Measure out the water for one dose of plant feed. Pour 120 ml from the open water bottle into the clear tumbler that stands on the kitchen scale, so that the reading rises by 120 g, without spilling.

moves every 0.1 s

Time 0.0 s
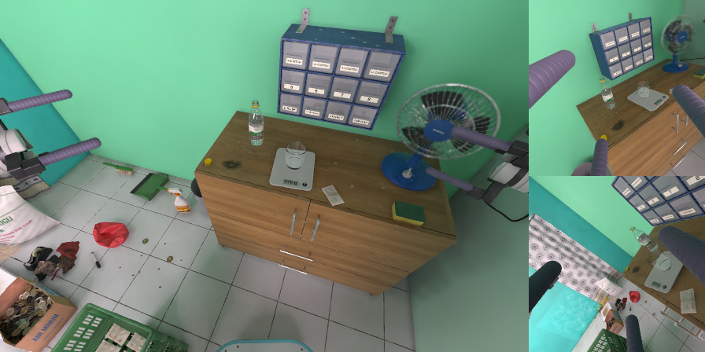C549 R604590350428507569569504572116e645601209 L410574347576507565565500424116e351595211

R500499499 L500499499
R500501499 L500501499
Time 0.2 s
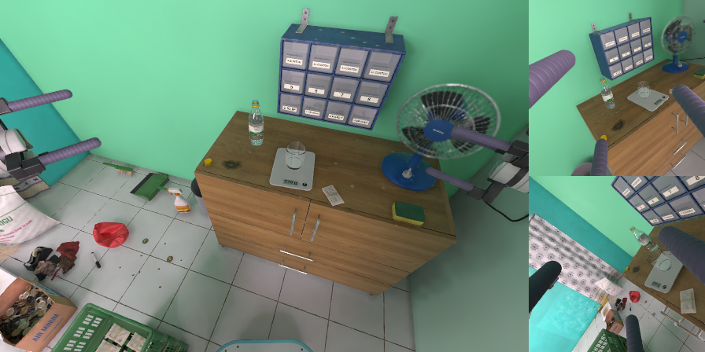C549 R604590350428507569569504572116e645601209 L410574347576507565565500424116e351595211

R500506499e500507500 L500506499e500507500
R500512499e500515500 L500513498e500515500
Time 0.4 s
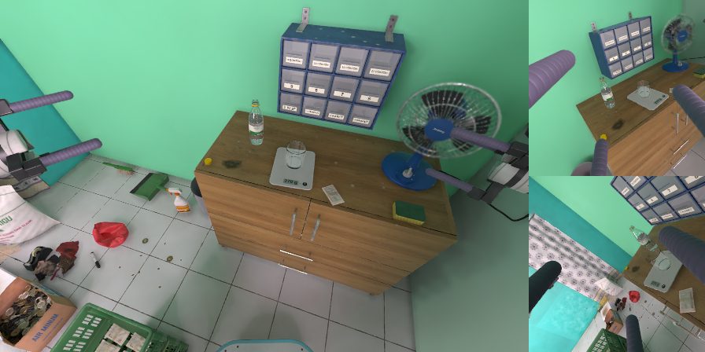C549 R604591350428507569569504572116e645600209 L410575347576507565565500424116e351594211

R500518499e500519500 L500519499e500519500
R499523499e500519500 L500523499e500519499
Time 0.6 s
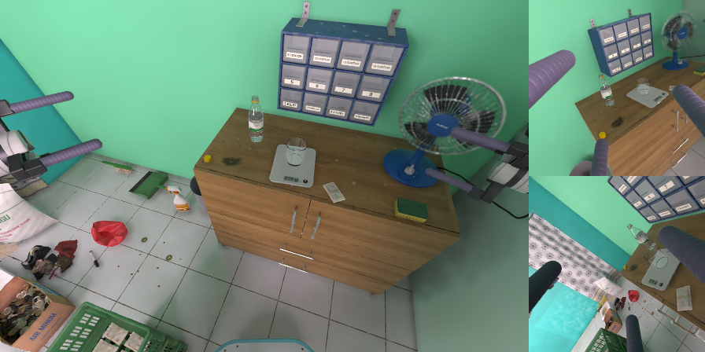C549 R604591350428507569569504572116e645600209 L410575347576507565565500424116e351594211

R500524499e500520499 L499523499e500520499
R500521498e500521500 L499520498e500521500
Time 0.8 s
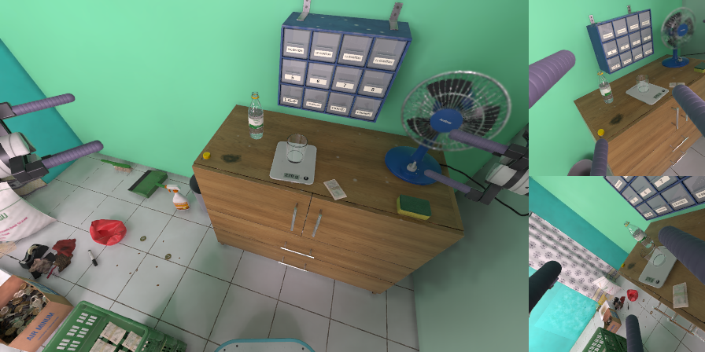C549 R604592350428507569569504572116e645600209 L410576347576507565565500424116e351594210

R500518498e500520500 L500518499e500520501
R500518499e500519501 L500519499e500519501
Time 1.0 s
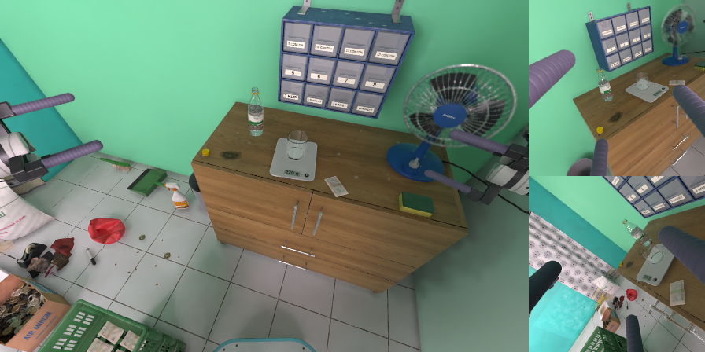C549 R604592350428507569569504572116e645600209 L410576347576507565565500424116e351594211

R500517499e500518501 L500517499e500518500
R500516499e501517500 L500516499e500517500
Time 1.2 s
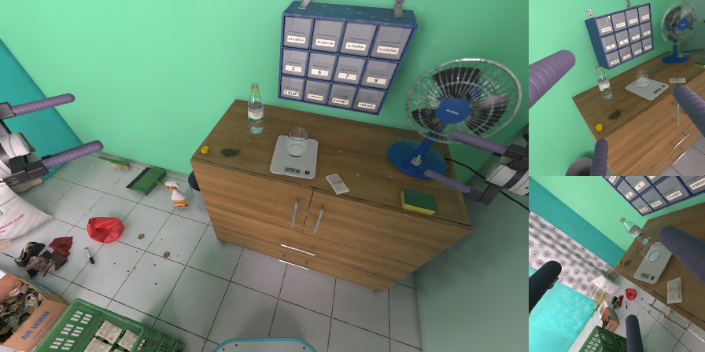C549 R604592350428507569569504572116e645600209 L410576347576507565565500424116e351595211

R500517499e501518500 L500518499e500518500
R500518499e500519501 L500518499e500519500
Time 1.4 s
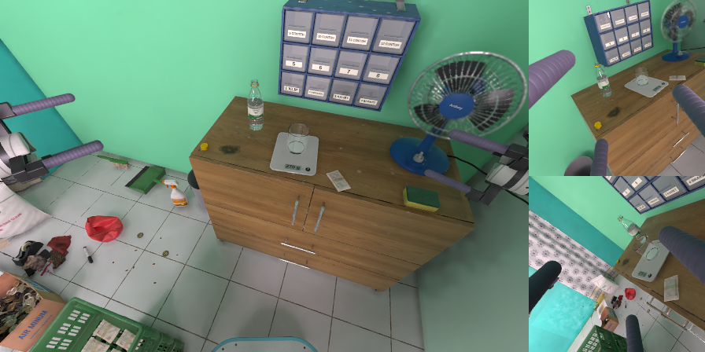C549 R604592350428507569569504572116e645601209 L410576347576507565565500424116e351595211

R500517499e500518500 L500516499e500517500
R500516499e501517500 L500516498e500517500
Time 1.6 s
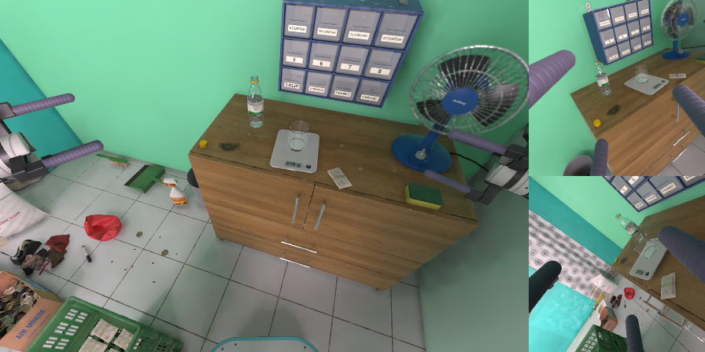C549 R604592350428507569569504572116e645600209 L410576347576507565565500424116e351594211

R500517499e501519500 L500518498e500519500
R499515499e501519501 L500516499e499519501
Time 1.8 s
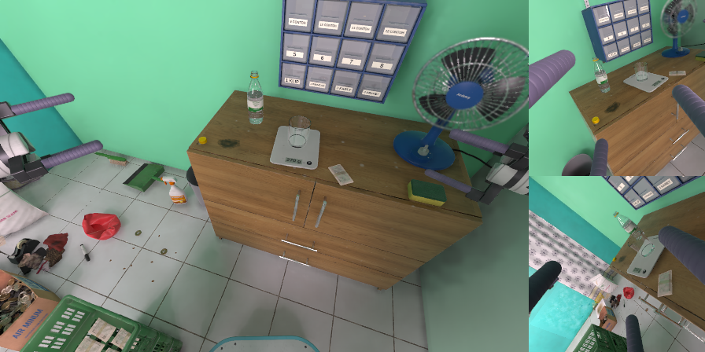C549 R604592350428507569569504572116e645600209 L410576347576507565565500424116e351594211

R499510499e501516501 L500510499e499516502
R500504499 L500504499
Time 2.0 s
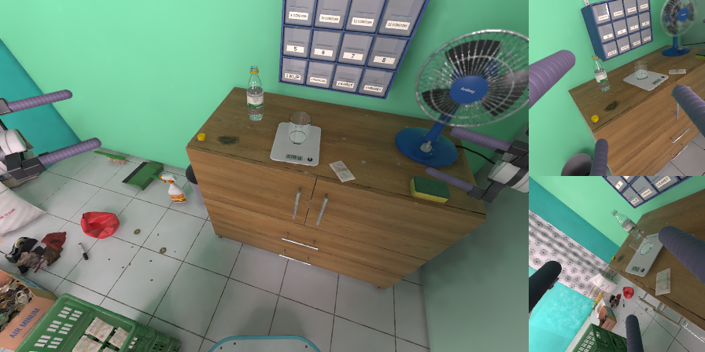C549 R604590350428507569569504572116e645600209 L410574347576507565565500424116e351595211

L500500499
hold
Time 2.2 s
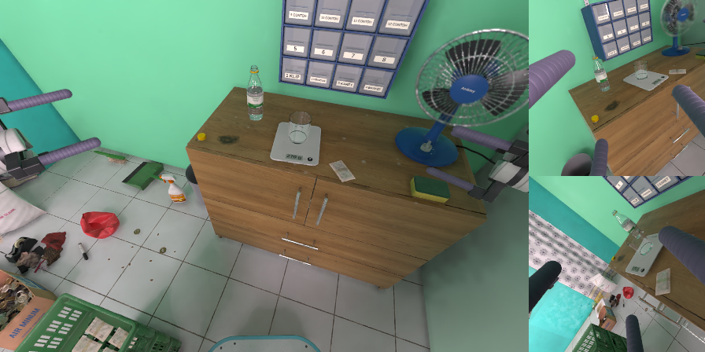C549 R604590350428507569569504572116e645600209 L410574347576507565565500424116e351595211

hold
hold
R498499500 L502501502500499500500
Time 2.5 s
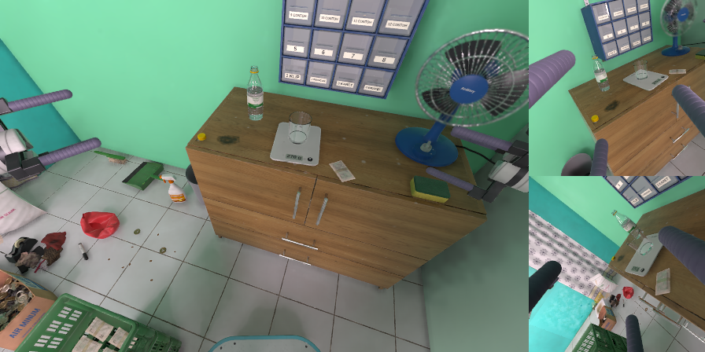C549 R604590350428507569569504572116e645600209 L410574347576507565565500424116e351595211

R495499502 L506503507500498500500
R491498506500501500500 L511507514499496500500
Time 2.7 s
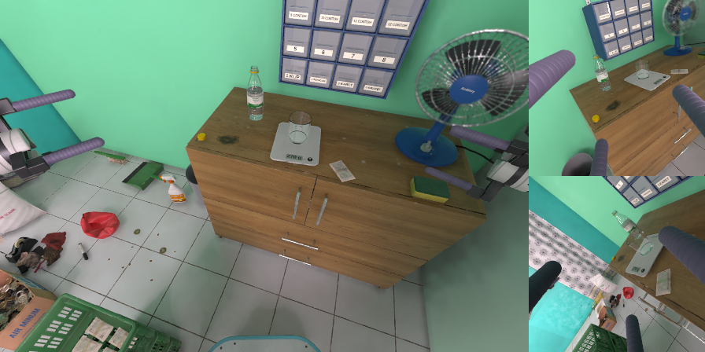C549 R603590351428507569569504572116e646600210 L411574348575507566566500425116e351594212

R487498509500502500500 L516510521499495501500
R483498511501503501500 L522514528499494501500
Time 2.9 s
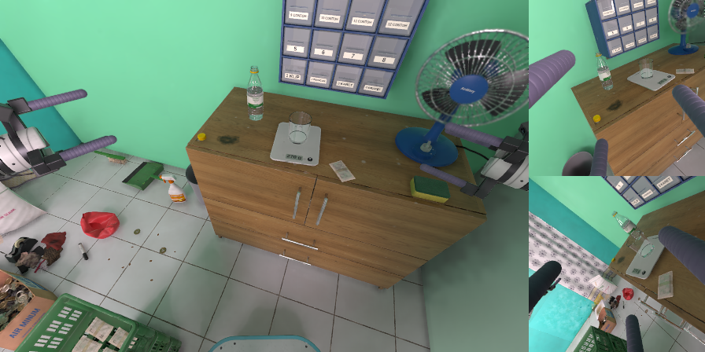C549 R601589353429507570570504571116e646599211 L414576352573508568568500427116e349591215

R480497514501504501500 L527517533499494501500
R478496516501504500500 L530518537499493501500
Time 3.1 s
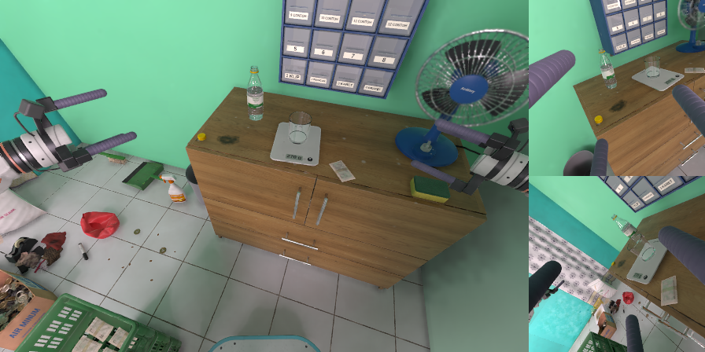C549 R595589356431506572572504569116e647598213 L420581361569509571572500430116e347587222

R478496515500503500500 L530518537499493501500
R482496512500503501500 L526516531500494500500
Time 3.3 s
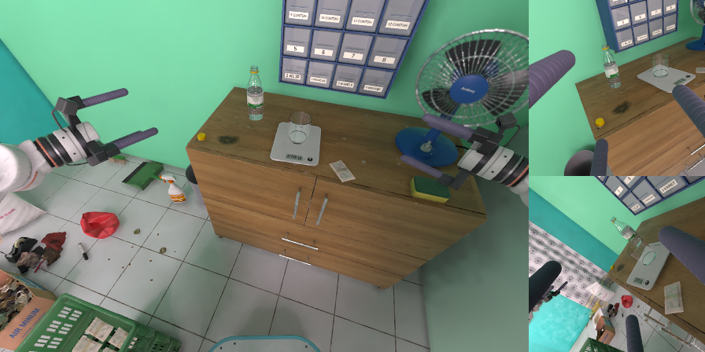C549 R591588360433506574574504567116e648595217 L427585369566511575575499434116e346581231

R485497510 L520513525500495500500
R487497508501502500500 L517511522500495501500
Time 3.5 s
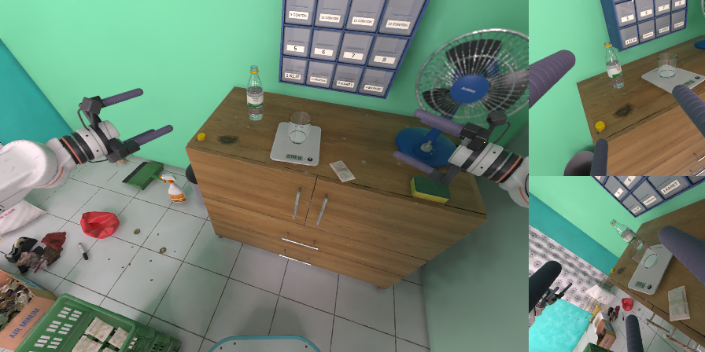C549 R587588362434505575575505566116e649594219 L432588375563511577577499437116e346577238

R488497508501502500500 L516511521499496501500
R488497508500502501500 L516511520499496500500
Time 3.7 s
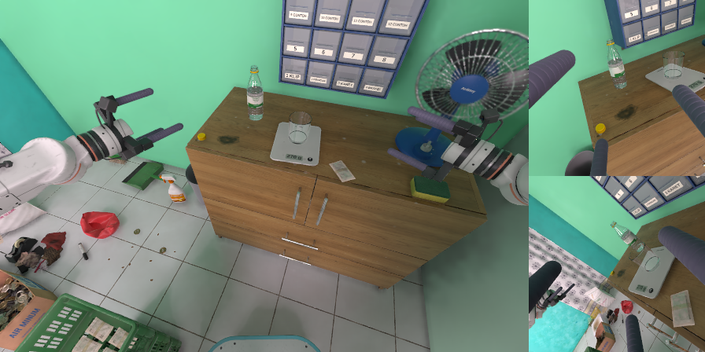C549 R585587365435505576576504565116e650592221 L436591380561512579579500439116e347573245

R488497507500502501500 L516510520500496500500
R488498507500502500500 L515509519500497500500
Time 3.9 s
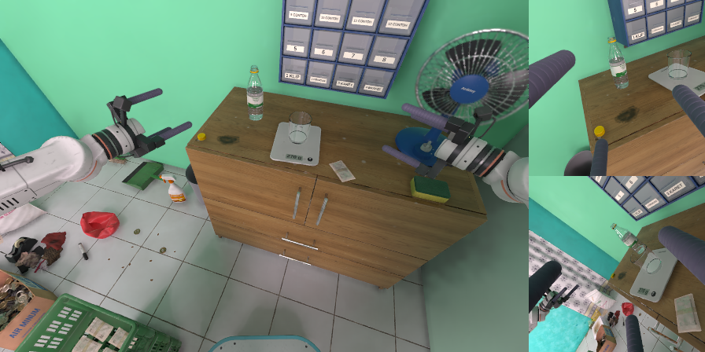C549 R582587366436505576577505564116e650590223 L439593383559512580581499441116e348571252

R486497509501502500500 L519511523500496500500
R481496513501503501500 L525515532499494501500
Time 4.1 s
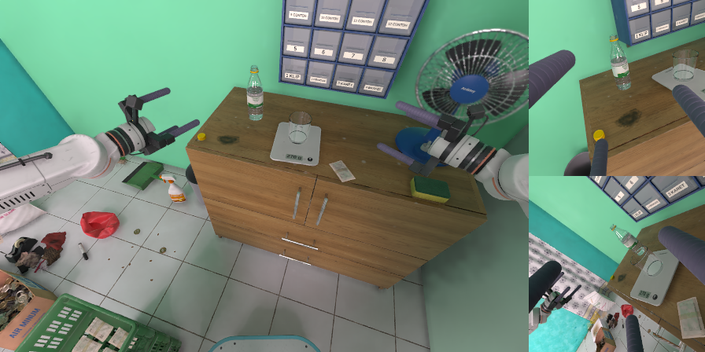C549 R579587369437504577578505563116e651588227 L443595389556512582582499443116e350570260

R479496516500504501500 L530519538499493501500
R478496515500504500500 L531519539499493501500
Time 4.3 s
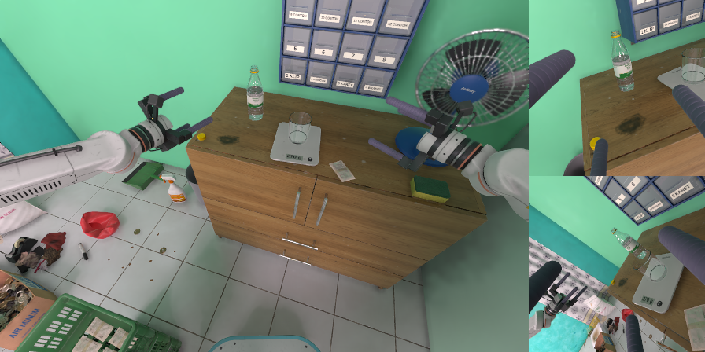C549 R574586373439504579579505561116e652585232 L450600398552513584585499447116e355566272

R481496511 L528517534499494501500
R487497507501502501500 L522513527500495500500
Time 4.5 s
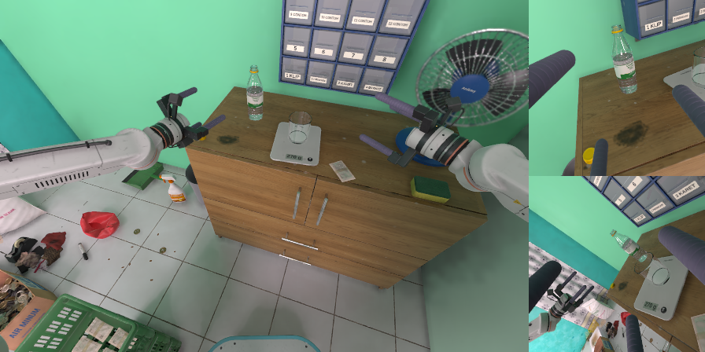C549 R570585375441504580580505559116e652581236 L457604406548514586587499451116e361565282

R491496505 L519512523500495500500
R492496503 L519511524499495501500
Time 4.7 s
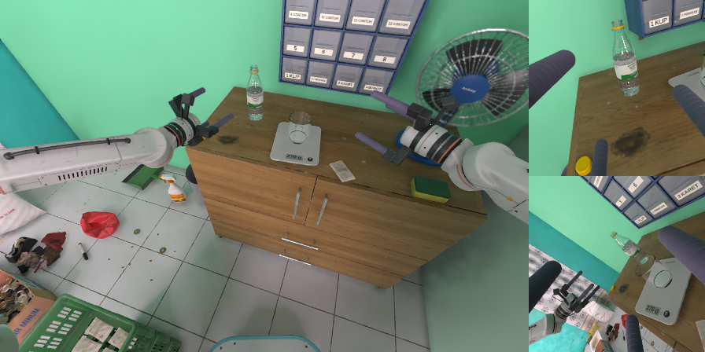C549 R568585377442503581581506558116e652581239 L461607411545514588589499454116e366565290

R494497502500501500500 L521513527499495501500
R497498501 L523515530499495500500
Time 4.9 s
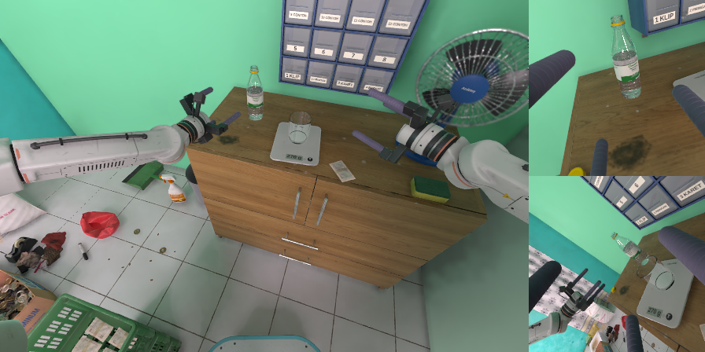C549 R567585378442503581581506558116e652580241 L465609416543515589590500457116e373564297

R498499499 L525516532499494500500
L526516534500493501500
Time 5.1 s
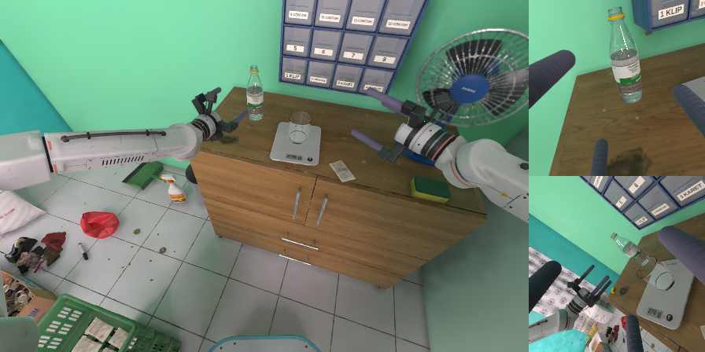C549 R566585378442503582582506557116e652579241 L472614425539516591592499461116e381565304

L524514529500493501500
L519511523499494500500
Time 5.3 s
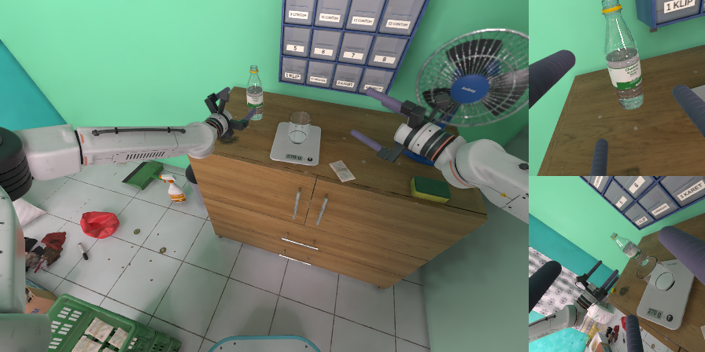C549 R566585378442503582582506557116e652580241 L477617432534516593594500466116e390567311

R500497497 L511507515499496500500
L505503509500497501500
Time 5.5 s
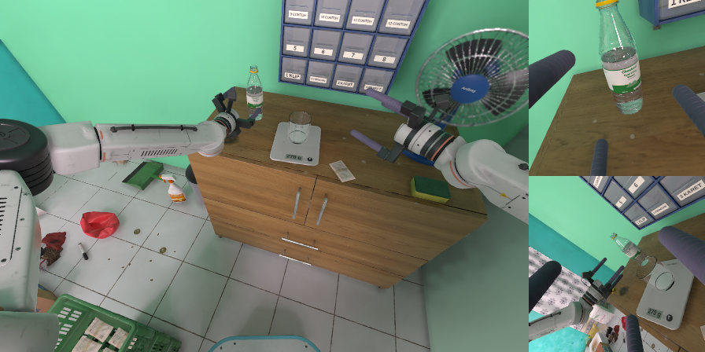C549 R565585378442503582582506557116e651580241 L480619436531517594595500469116e395567314

L501500504
hold
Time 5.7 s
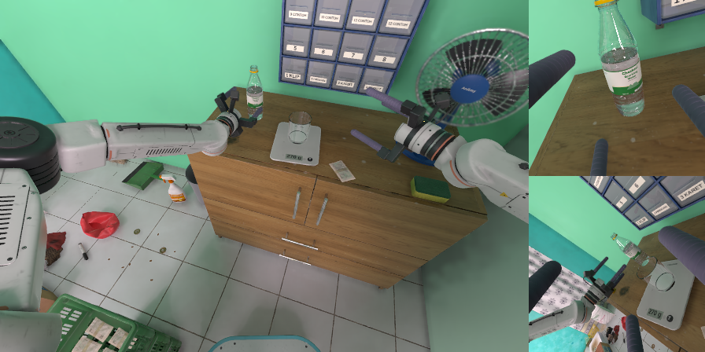C549 R566585378442503582582506557116e652580241 L481620437529517594595501470116e397567315

hold
L499499499
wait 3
L498498498
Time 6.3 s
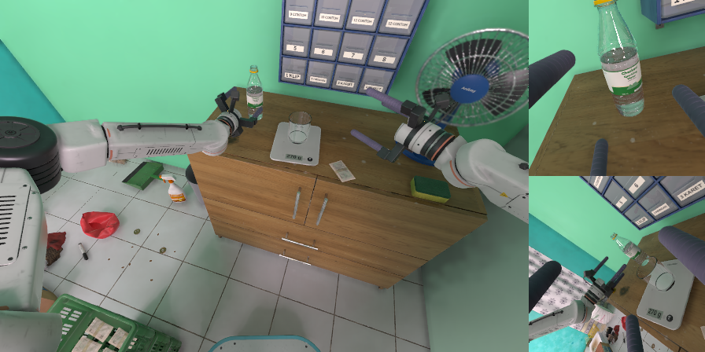C549 R566585378442503582582506558116e652580241 L481620437529517594595501470116e398567315

hold
hold
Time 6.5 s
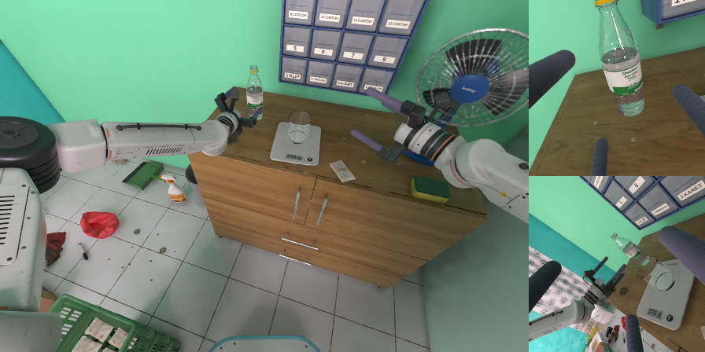C549 R566585378442503582582506558116e652580241 L481620437529517594595501470116e397567315

hold
L500501504
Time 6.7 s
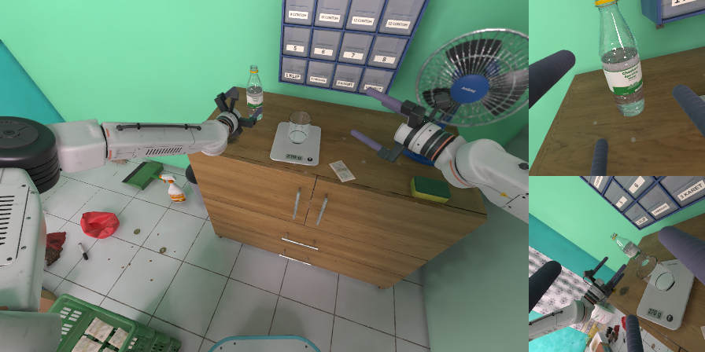C549 R566585378442503582582506558116e652580241 L481620437529517594595501470116e397567315

L502503510
L504506518
